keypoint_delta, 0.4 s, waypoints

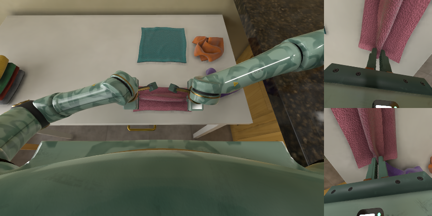R 120 481 231, 1 95 33, 0 -33 95, 5. L -111 480 238, 0 94 34, 1 34 -94, 10. Base. Head 0 69. Camera 1291, 0 93 36, 100 0 0

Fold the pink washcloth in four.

R500499502501501493501499501 L499498503500500500500504491 B500500500
